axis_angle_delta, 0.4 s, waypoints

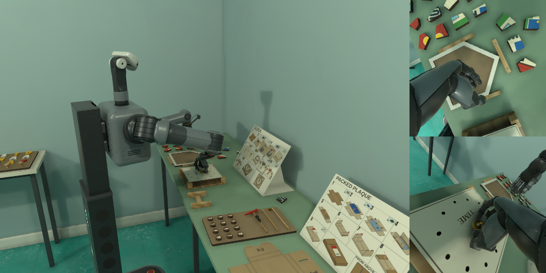R 505 100 43, -3 -2 -100, -11 99 -1, 15, tips 17 25 108, 26 68 109, 6 44 75, -13 40 67. L 600 356 108, 9 -71 -70, -8 -71 70, 29, tips 17 -24 124, 26 -69 125, 6 -70 125, -15 -70 121. Base. Camera -291 -1381 830, 46 83 -32, 87 -49 -2

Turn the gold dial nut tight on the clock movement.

right position: -0.4 0.2 -0.1; rotation: -0.01 0.01 1.00 44.3; gripper: 1.5; thumb: 0.0 0.0 0.0; index: 0.0 0.0 0.0; middle: 0.0 0.0 0.0; ring: 0.0 0.0 0.0
left position: 0.0 0.0 0.0; gripper: 2.9; thumb: 0.0 0.0 0.0; index: 0.0 -0.1 0.0; middle: 0.0 0.0 0.0; ring: 0.0 0.0 0.0
base: 0.0 0.0 0.0
